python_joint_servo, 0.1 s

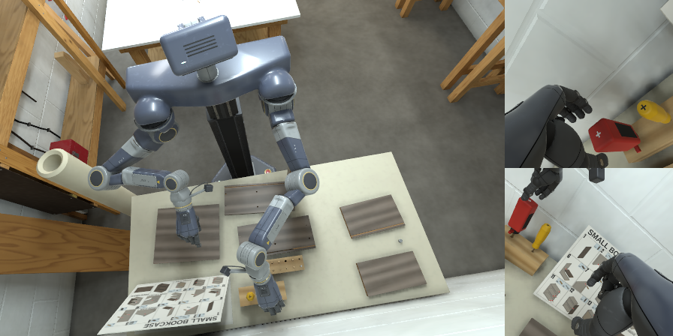R joints 64 68 -99 132 17 -77 70, 450 -173 1046, 29 1 -96, 96 0 29, 32, tips 15 14 124, 15 79 125, 7 44 74, -10 40 66, -22 40 59. L joints 1 73 -61 51 26 -78 37, 686 44 1028, 0 20 -98, -100 4 1, 62, tips 15 -9 124, 21 -86 125, 4 -86 125, -12 -86 122, -28 -88 109. Torso joints 652. Base. Camera 653 73 2031, -40 0 -91, 19 98 -8
right.servo_j([1.116, 1.183, -1.733, 2.302, 0.298, -1.351, 1.229])
right.gripper.move(0.032)
right.move_thumb(0.015, 0.014, 0.124)
right.move_index(0.015, 0.079, 0.125)
right.move_middle(0.007, 0.044, 0.074)
right.move_ring(-0.010, 0.040, 0.066)
right.move_little(-0.022, 0.040, 0.059)
left.servo_j([0.017, 1.268, -1.059, 0.885, 0.456, -1.357, 0.646])
left.gripper.move(0.062)
left.move_thumb(0.015, -0.009, 0.124)
left.move_index(0.021, -0.086, 0.125)
left.move_middle(0.004, -0.086, 0.125)
left.move_ring(-0.012, -0.086, 0.122)
left.move_little(-0.028, -0.088, 0.109)
torso.move(0.652)
base.move(0.000, 0.000, 0.000)

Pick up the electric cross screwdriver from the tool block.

right.servo_j([1.118, 1.184, -1.731, 2.302, 0.301, -1.349, 1.227])
right.move_thumb(0.015, 0.015, 0.124)
left.servo_j([0.013, 1.221, -1.068, 0.857, 0.425, -1.305, 0.664])
left.move_thumb(0.015, -0.008, 0.124)
left.move_ring(-0.012, -0.086, 0.121)
